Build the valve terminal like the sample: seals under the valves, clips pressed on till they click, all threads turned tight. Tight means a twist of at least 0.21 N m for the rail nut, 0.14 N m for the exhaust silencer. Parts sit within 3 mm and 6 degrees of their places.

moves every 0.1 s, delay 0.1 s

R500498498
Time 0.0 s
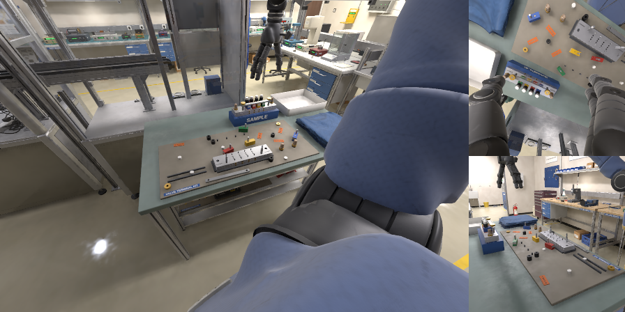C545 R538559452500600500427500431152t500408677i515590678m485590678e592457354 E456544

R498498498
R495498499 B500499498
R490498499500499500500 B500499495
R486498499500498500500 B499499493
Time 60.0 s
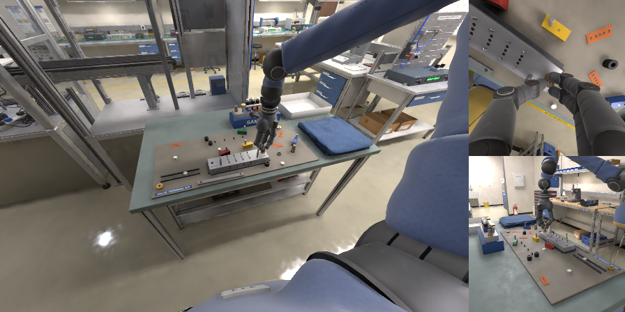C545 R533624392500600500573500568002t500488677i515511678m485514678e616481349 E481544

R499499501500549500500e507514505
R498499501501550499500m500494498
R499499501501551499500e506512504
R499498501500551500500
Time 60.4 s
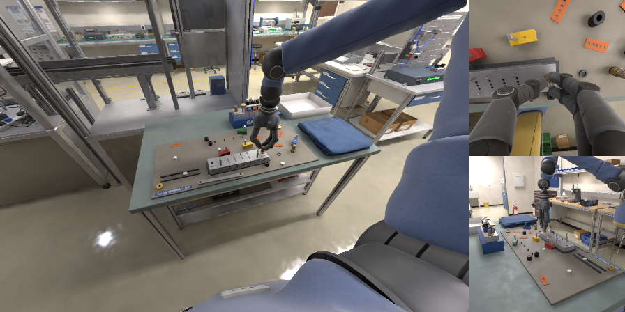C545 R532624393500600500600500503001t500488676i515511678m485514678e619486351 E481544

R500499501500551500500
R501499501500551500500e506511503
R501498501500551500500
R501499500500551500500e509512502
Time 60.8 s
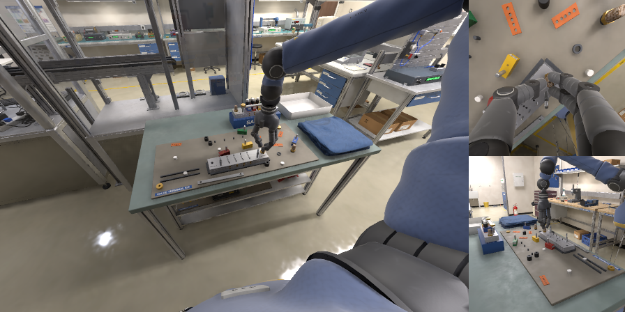C545 R533624394500600500575500434001t500489676i515511678m485514678e621489352 E481544

R501499500500551499500
R501498500500550499500e506511503
R501498499500550500500
R502499499500550500500
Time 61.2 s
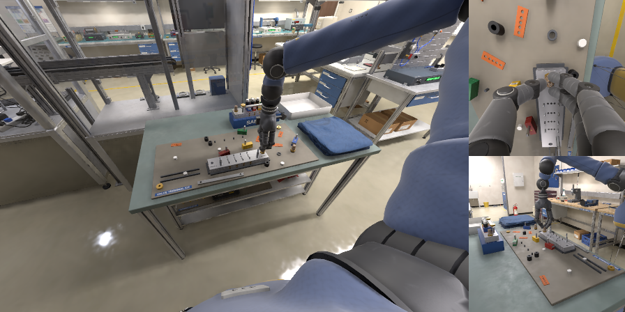C545 R534624394500600500510500401001t500489676i515511678m485514678e623493353 E481544

R502498498500550499500e506510501
R501498498500549499500
R501499498500549499500
R501499497500549500500e507510501
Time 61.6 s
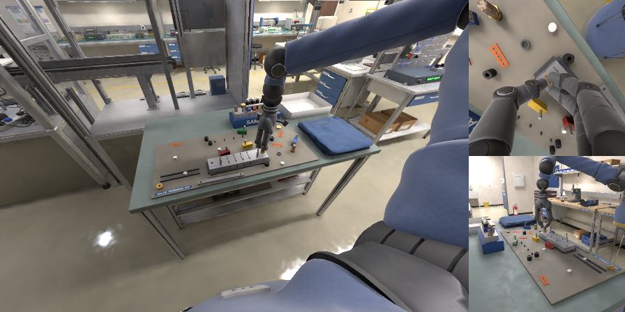C545 R535624394500600500442500419001t500489676i515510678m485514678e626497353 E481544

R500499497501549500500
R500499497500548500500e506510501
R500498497500548500500
R499499497500549500500e504509501
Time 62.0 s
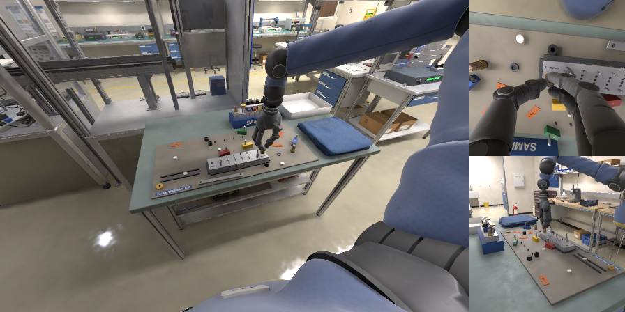C545 R535624393500600500403500477001t500489676i515510678m485514678e628500353 E481544

R499499497500549500500
R499498497500548500500e504509501
R498498497500549500500
R498499498500549500500e502509502
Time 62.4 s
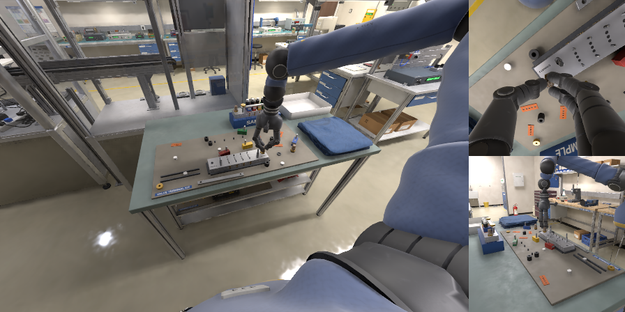C545 R535624392500600500411500546000t500489676i515510678m485514678e629502353 E481544

R498498498500548500500
R497498498500547500500e494489499
R497499498500545500500e491483498
R498498499500535500500
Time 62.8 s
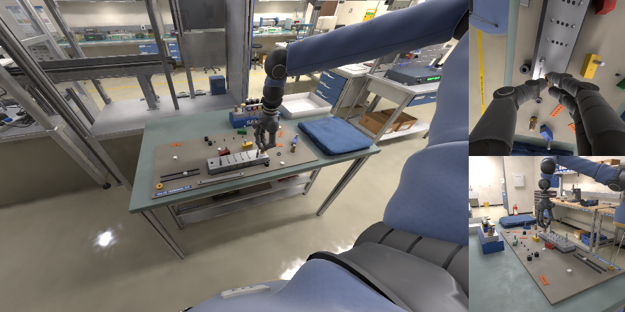C545 R534624391500600500462500593000t500489676i515510678m485514678e628502353 E481544

R499498499500523500500
R499499499500512500500t500506498i500496499m500496499
Rt500504499i500498499m500497499
R500499499
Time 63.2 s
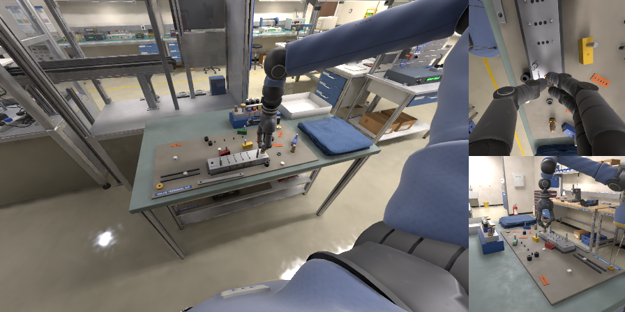C545 R534624391500600500491500600000t500489676i515508677m485514678e627499353 E481544

hold
Ri500499499m500497499
Rt500500499i500502500m500500499
Rt500493500i500509501m500504500
Rt500488500i500514501m500508500
Rt500488501i500515502m500508501
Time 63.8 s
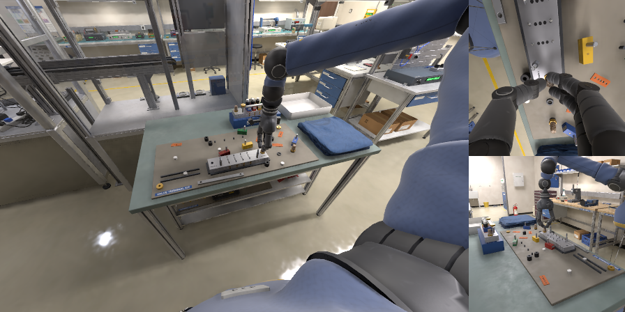C545 R534624391500600500491500600004t500486676i515510676m485516677e627499353 E481544

Ri500513501m500506500
Rt500497500i500505500
Ri500501500m500501500
Ri500499500
hold
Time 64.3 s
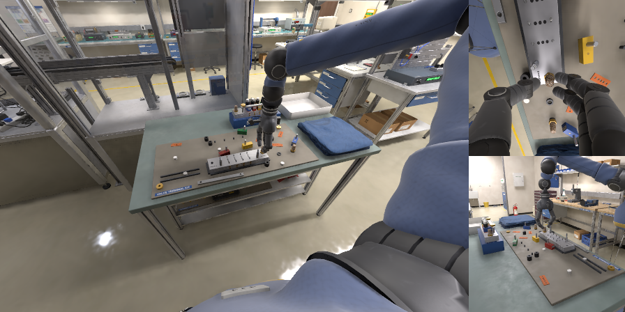C545 R534624391500600500491500600024t500476677i515523678m485523678e627499353 E481544

Ri500499500
hold
R499498499
R499494499
R499490500
R500490500500494500500
R500492499500486500500
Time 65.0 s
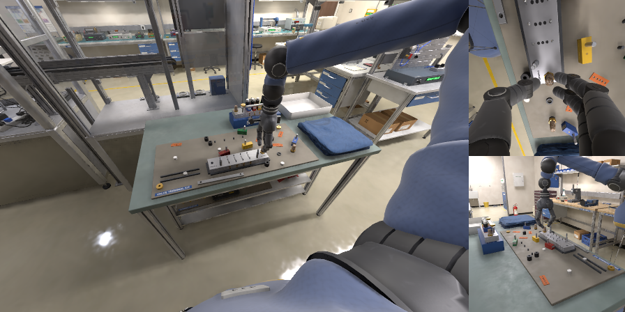C545 R534622391500600500491500600024t500476676i515523678m485523678e627498352 E481544

R500495499500472500500e501499499
R501497499500460500500e500499499
R501499500500454500500
R501499500500452500500
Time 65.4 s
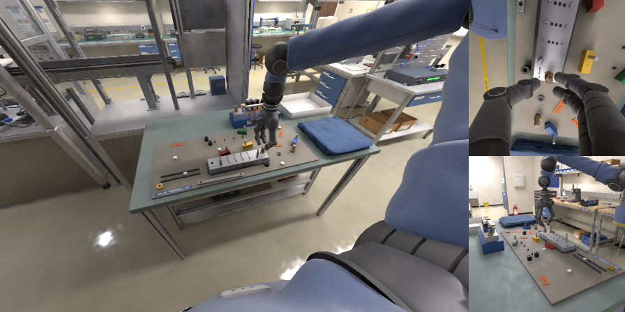C545 R534620392500600500455500589024t500476676i515523678m485523678e627496351 E481544

R501498500501451500500e499497499
R500498500501451500500
R500498501500452500500
R500498501500452500500e497497500
